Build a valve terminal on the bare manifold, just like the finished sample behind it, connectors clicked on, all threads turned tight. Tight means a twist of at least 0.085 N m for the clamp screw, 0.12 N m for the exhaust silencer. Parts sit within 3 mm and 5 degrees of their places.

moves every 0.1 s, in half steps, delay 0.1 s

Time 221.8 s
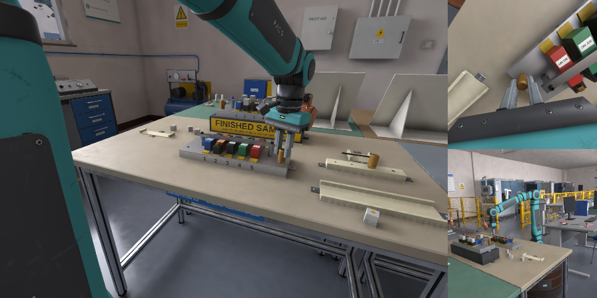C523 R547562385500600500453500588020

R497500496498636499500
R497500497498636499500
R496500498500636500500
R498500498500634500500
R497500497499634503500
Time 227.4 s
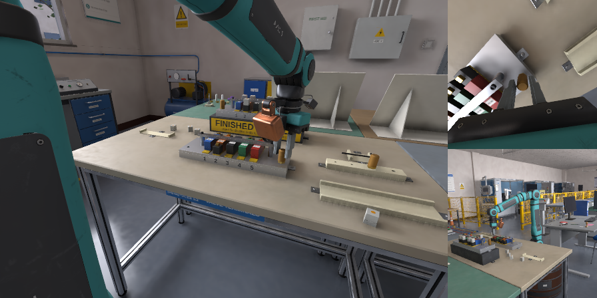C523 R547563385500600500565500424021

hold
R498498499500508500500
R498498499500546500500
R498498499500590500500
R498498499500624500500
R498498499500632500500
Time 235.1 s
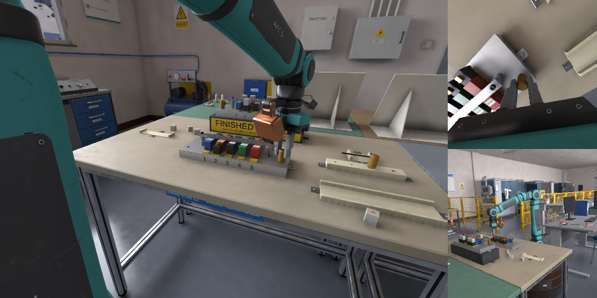C523 R547563385500600500565500424020

R498498499500526500500
R498498499501570498500
R498498499501610498500
R498498499500630500500
R498498499500634500500
R498498500500634500500
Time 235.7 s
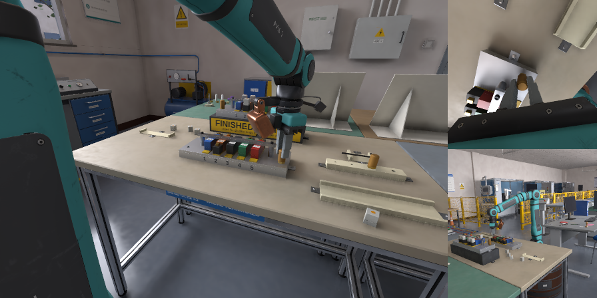C523 R547563385500600500506500400020

R500498500500634500500
R499498498500634500500
R499498498500634500500
R499498498500634500500
R498498499500634500500
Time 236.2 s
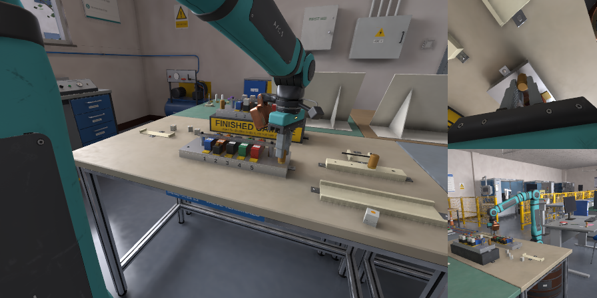C523 R547563385500600500417500445020

R498498499500634500500
R498498499500634500500
R498498498500634500500
R498498498500634500500
R499498498500634500500
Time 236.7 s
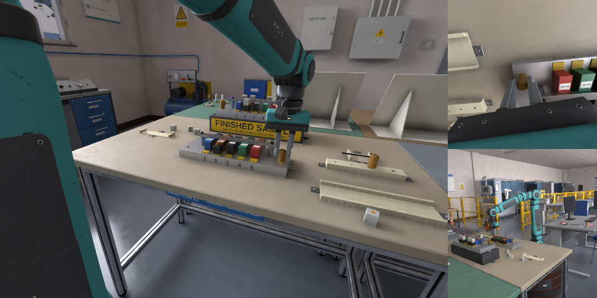C523 R547563385500600500410500544020

R499498498498634501500
R499498499500636500500
R498498499500636500500
R498498499500634500500
R498498500500634500500
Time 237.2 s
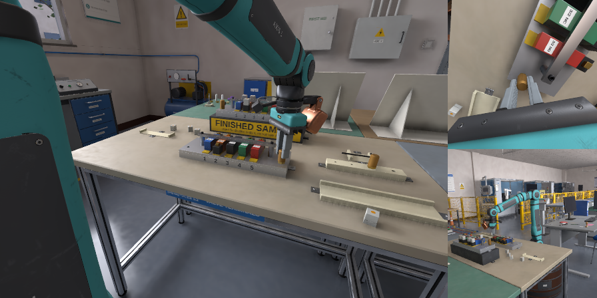C523 R547563385500600500493500600020

R498498498500634500500
R498498499500634500500
R499498498500634500500
R499498498500634500500
R498498499500634500500
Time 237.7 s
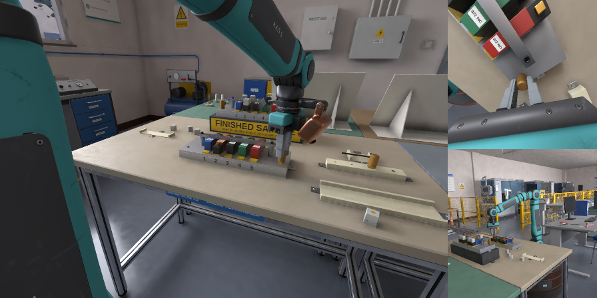C523 R547563385500600500582500557020

R498498499500634500500
R498496499500634500500
R498496500500610500500
R498496500500566500500
hold
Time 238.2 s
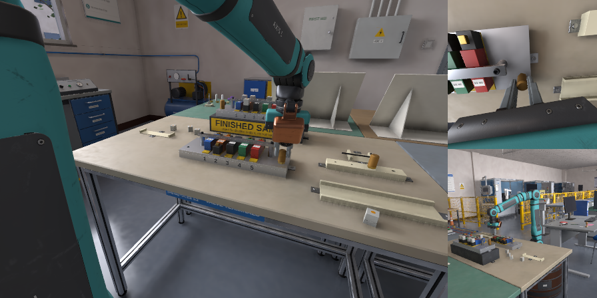C523 R547563385500600500593500464020

hold
hold
R499496498500498500510
R499496498500498500509
R499498498
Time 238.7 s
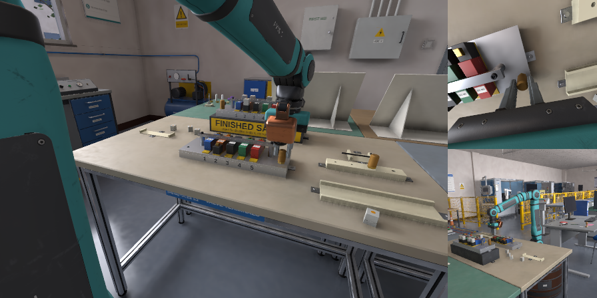C523 R547563385500600500591500459030

hold
R497498499500492500500
R497498499500454500500
R497498499501410502500
R499498498501378502500
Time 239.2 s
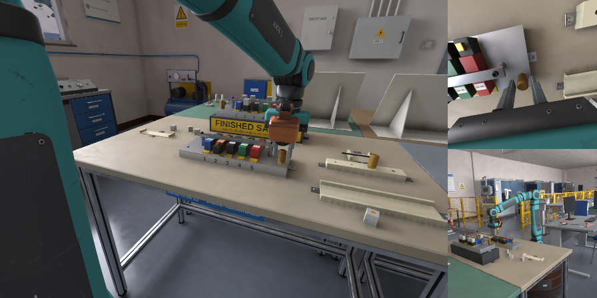C523 R547563385500600500598500483029

R500498498502368500500
R500498498502366498500
R498498500500366498500
R498496499500366500500
R498496499500366500500
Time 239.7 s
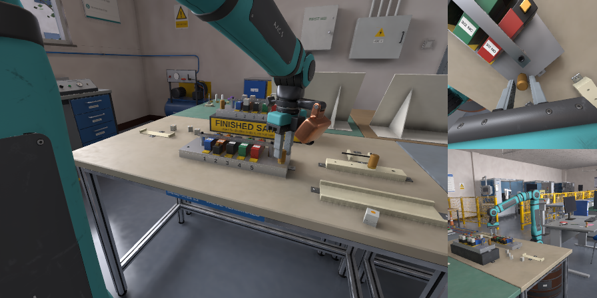C523 R547563385500600500565500576029

R499496498500364500500
R499498498502364499500
R498498499500366500500
R498498498500366500500
R498498498500366500500
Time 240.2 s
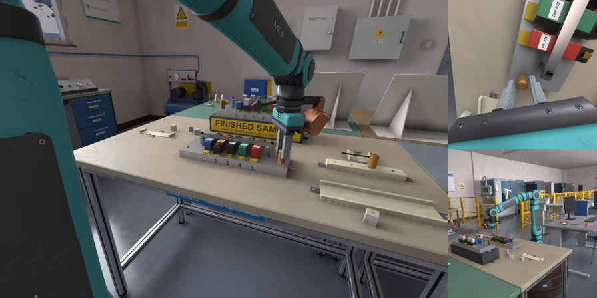C523 R547563385500600499467501595029

R500498500502366501500
R500498500502366501500
R499498499500366500500
R499498498500366500500
R499498498500366500500
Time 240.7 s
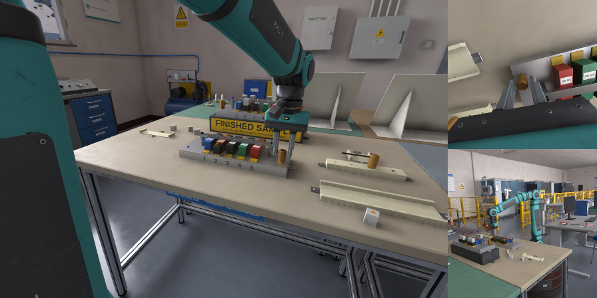C523 R547563385500600499402500519029

R500498498502366500500
R498498498500366500500
R498496498500366500500
R498496499500366500500
R500498500500366500500
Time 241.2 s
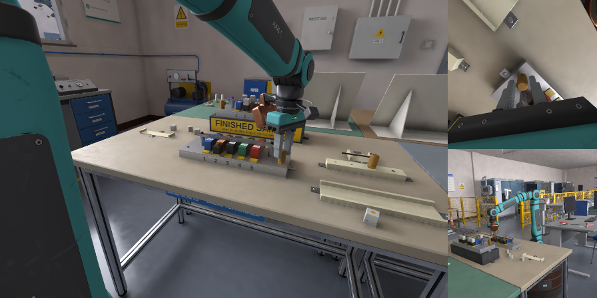C523 R547563385501600500434501425029

R499498499500366500500
R499498498498366501500
R497498499498366501500
R498498500500366500500
R498498500500374500500
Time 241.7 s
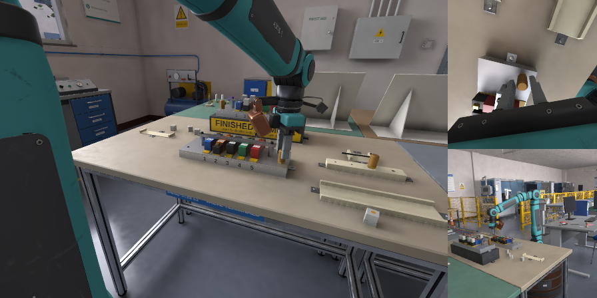C523 R547563385500600500531500405029

R499498497500412500500
R499498497500456500500
R498500499
hold
hold
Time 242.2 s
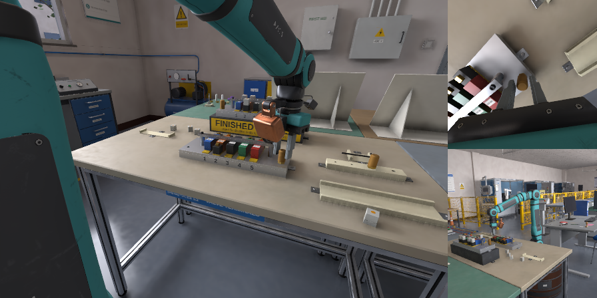C523 R547563385500600501565501424029

R498498499500500500470
hold
hold
hold
R498496499500526500500
R498496499500570500500
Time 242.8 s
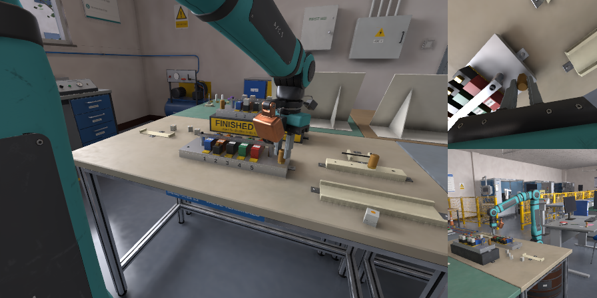C523 R547563385500600500565500424020

R498496499500610500500
R498496499500630500500
R498496499500634500500
R498496500500634500500
R500496498500634500500
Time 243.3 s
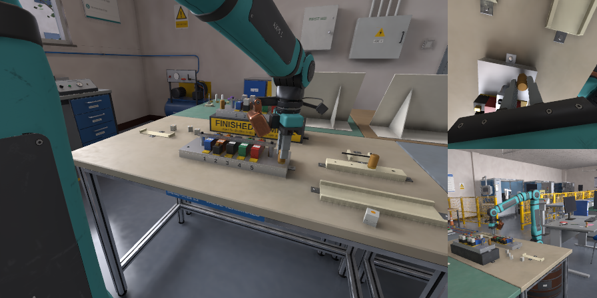C523 R547563385500600500485500401020

R499496498500634500500
R499496498500634500500
R499496498500634500500
R498496499500634500500
R498496499500634500500
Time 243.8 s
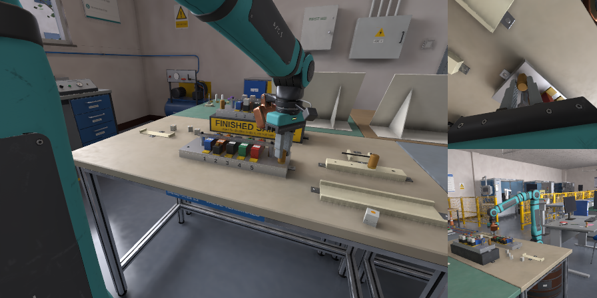C523 R547563385500600500407500463020

R498496499500634500500
R498496498500634500500
R498496498500634500500
R499496498500634500500
R499496498500634500500
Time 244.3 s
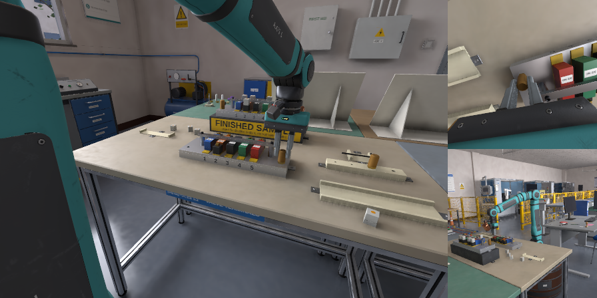C523 R547563385500600500421500561020

R499496499500636500500
R498496499500636500500
R498496499500634500500
R498496500500634500500
R498496498500634500500
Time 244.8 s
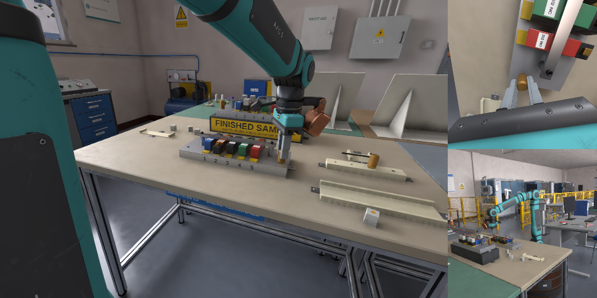C523 R547563385500600500514500599020

R498496499500634500500
R499496498500634500500
R499496498500634500500
R498496499500634500500
R498496499500634500500
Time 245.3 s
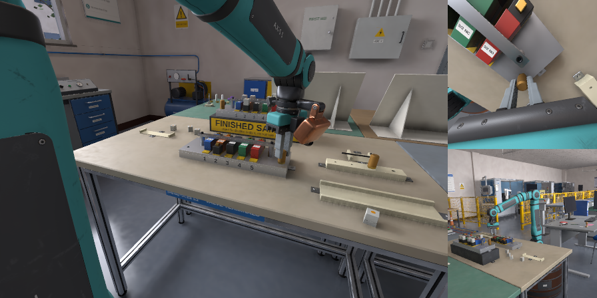C523 R547563385500600500592500538020

R498496499500634500500
R498496500500610500500
R498496500500566500500
hold
hold
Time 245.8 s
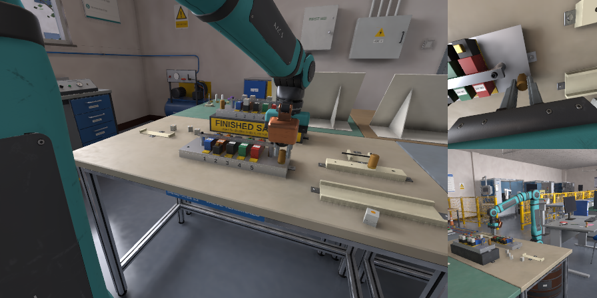C523 R547563385500600500592500460020

hold
R499496498500500500510
R499496498500500500509
R499496498
hold
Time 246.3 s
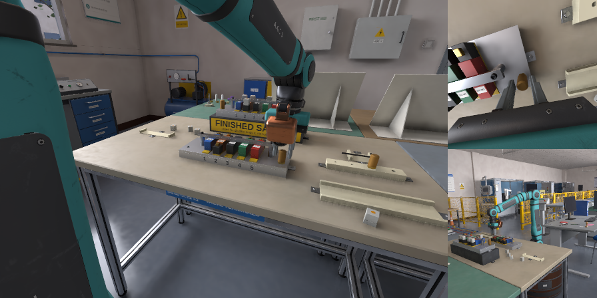C523 R547563385500600500591500459029

R497498499500492500500
R497498499500458500500
R499498498500418500500
R499498498500390500500
R500498498500382500500
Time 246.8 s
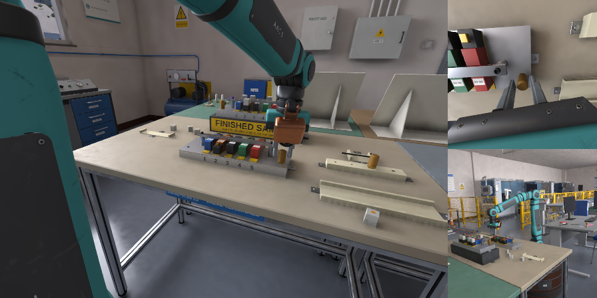C523 R547563385499600500600501498029

R498498500500380500500
R498498500500380498500
R498498499501380498500
R498496499501380498500
R499496499500380500500
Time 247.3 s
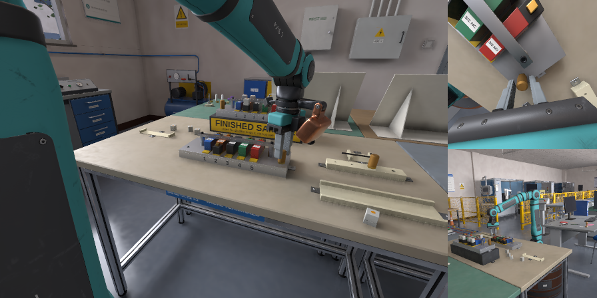C523 R547563385500600500561500579029

R499498498500380500500
R499498498500380500500
R499498498500380500500
R498498498500380500500
R498498498500380500500
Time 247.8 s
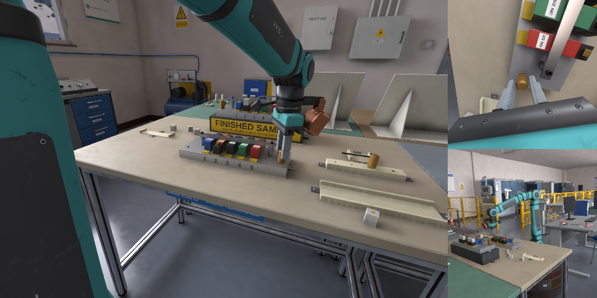C523 R547563385500600499473501596029

R499498498502382501500
R498496499502382501500
R498498499502380501500
R499498499500386500500
R499498498500422500500
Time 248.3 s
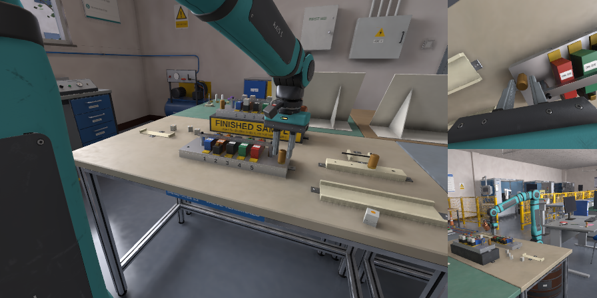C523 R547563385500600500407500537029

R499498498500462500500
hold
hold
hold
R498498500500500500470
hold
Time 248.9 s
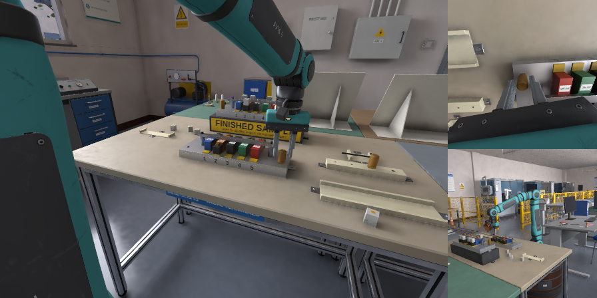C523 R547563385500600500402500521029

hold
hold
R500498498500524500500
R500498498500562500500
R500498498500598500500
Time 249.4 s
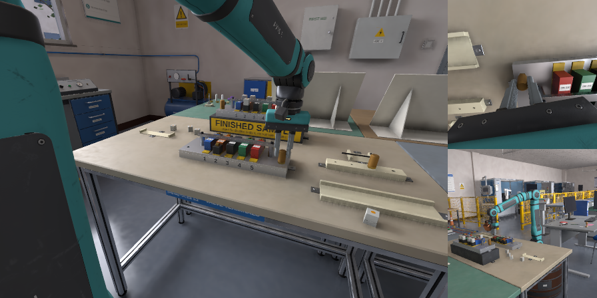C523 R547563385500600500406500534020

R499498498500616500500
R499498498500620500500
R499498498500620500500
R498498499500620500500
R498498499500620500500
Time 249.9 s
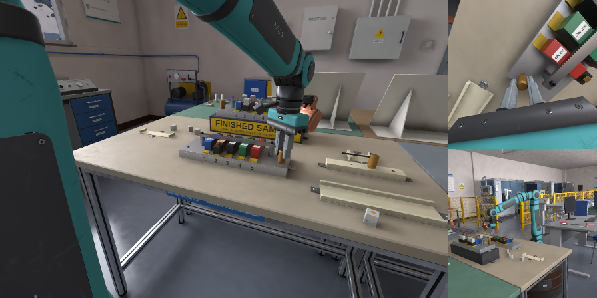C523 R547563385500600500469500595020

R498498499500620500500
R498498500500620500500
R498498498500620500500
R500498498500620500500
R499498498500620500500
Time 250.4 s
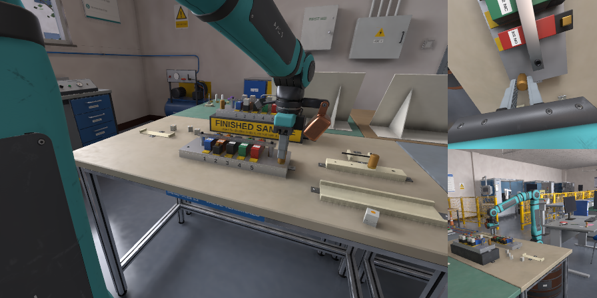C523 R547563385500600500557500582021

R499498498500622500500
R499498499500622500500
R498498499500622500500
R498498499499622502500
R498498500500624502500
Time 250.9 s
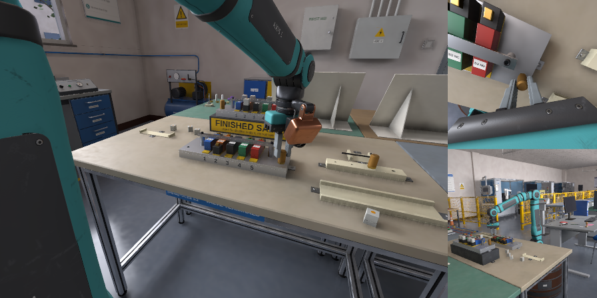C523 R547563385500600500600500504021

R498498500500602500500
R498498498500562500500
hold
hold
hold
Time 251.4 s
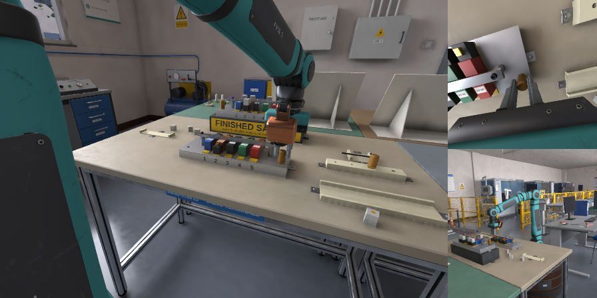C523 R547563385500600500592500460020

R499498498500500500510
R499498498500500500509
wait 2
R497492499
R497472499
R497446499
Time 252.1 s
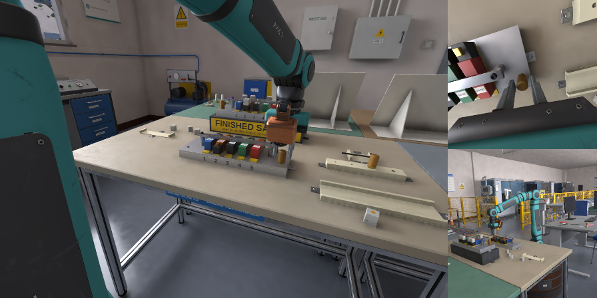C523 R547563385500600500592500460029

R502422499500496500500
R506416499500488500500
R530434498500466500500
R551460498500442500500
R567482498500422500500
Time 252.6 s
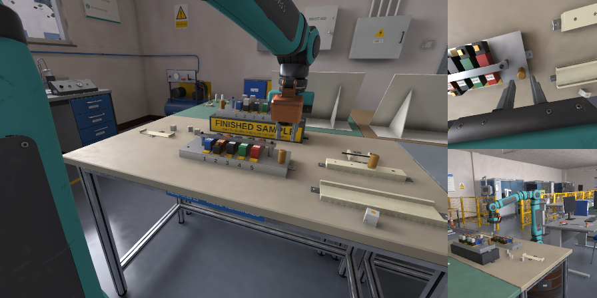C523 R550548385500600500596500471029

R567492498500414500500
R566496497500410500500
R562498496500410500506
R563498497500408498500
R562498497501408498500
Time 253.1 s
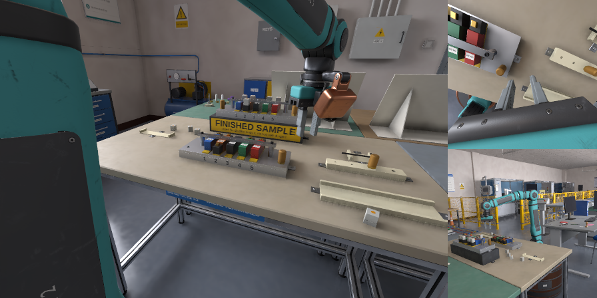C523 R565547385499600500593501537035

R563496498501408498500
R562498498500408500500
R562498497501408499500
R563498498500408497500
R562498498501410497500
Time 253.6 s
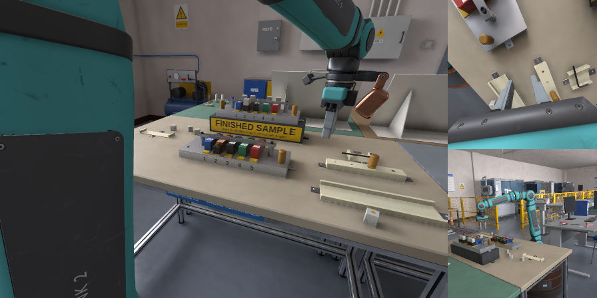C523 R580547385499600500545501589035

R562498498499410498500
R562500498500408500500
R562500497500408500500
R560504498500408500500
R559506498500408498500
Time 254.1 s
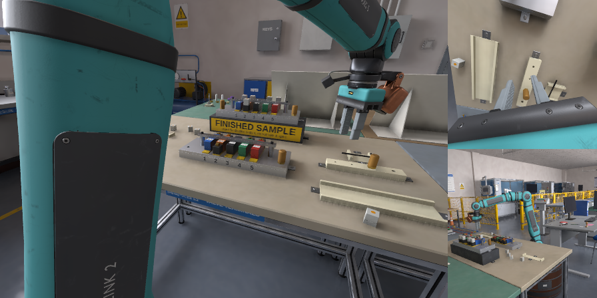C523 R594547384499600499476500597035

R561508499501408498500
R561512499501410498500
R562522499500410500500
R559530497500414500500
R544540497500432500500
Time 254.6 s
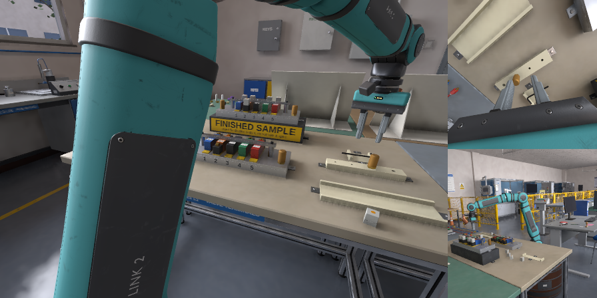C523 R608551384500600499419500558035

R528540499502454499500
R510528497500478500500
R504512499
R499500498500498500500
hold
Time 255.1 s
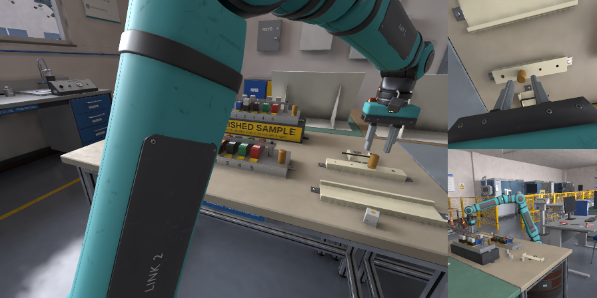C523 R614558384500600499406500534035

hold
R500508500
R501520502
R501532502
R500532500
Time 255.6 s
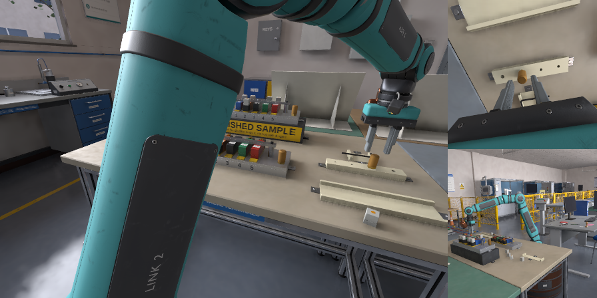C523 R614560384500600500406500534035

R499526498
R499518498
R497510499
hold
R497500499
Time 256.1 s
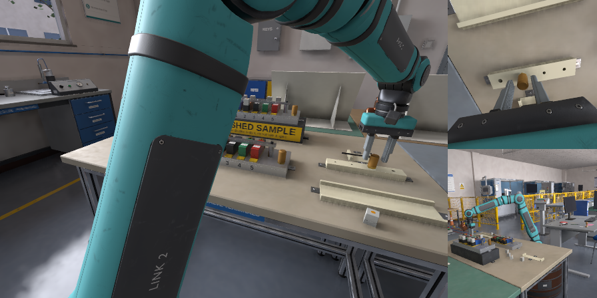C523 R614565384500600500406500534035

R497498499502500499464
hold
hold
hold
R497492499
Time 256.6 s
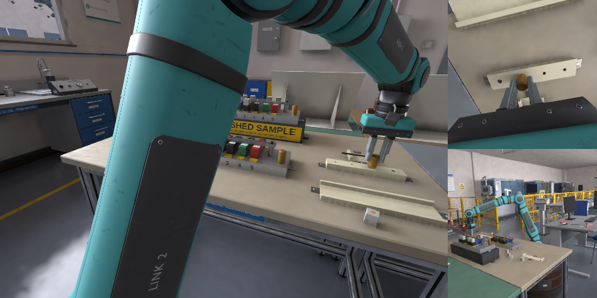C523 R614566384500600500406500534020

R497470499500496500500
R494444500500490500500
R474418505499476498500
R447410511499462498500
R409420518500442500500
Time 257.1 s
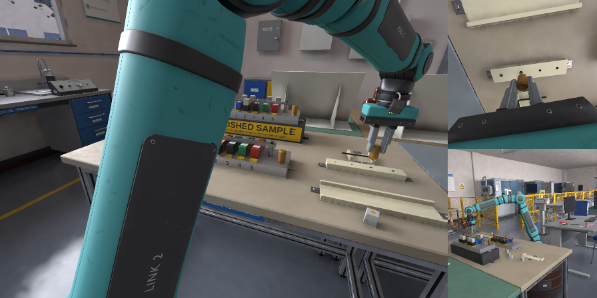C523 R611554385501600500402501521020

R382442524500426500500
R364464527500416502500
R358478528500412502500
R355488529500410502500
R355494528499408502500
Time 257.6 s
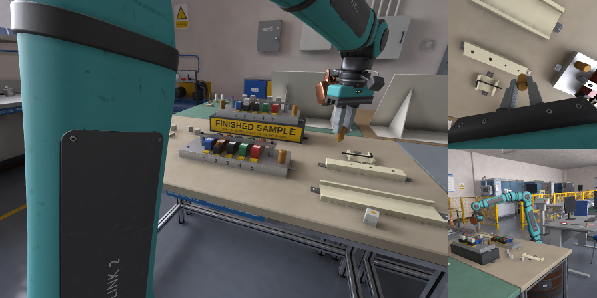C523 R583546391500600500408500460020

R354496530502408501500
R355496530502408501500
R353498529502408501500
R354498529499408501500
R354498530499408503500
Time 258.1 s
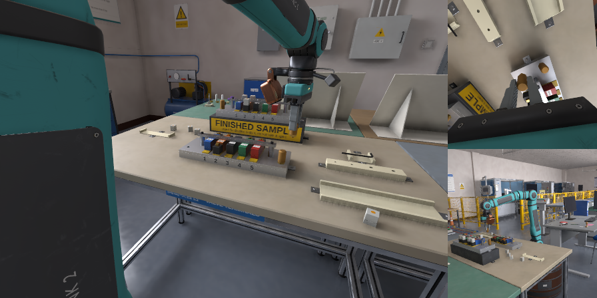C523 R551546398501600500457501410020

R355498530499408503500
R354498529501408502500
R355498530500408502500
R354498529500410502500
R355500530500410502500
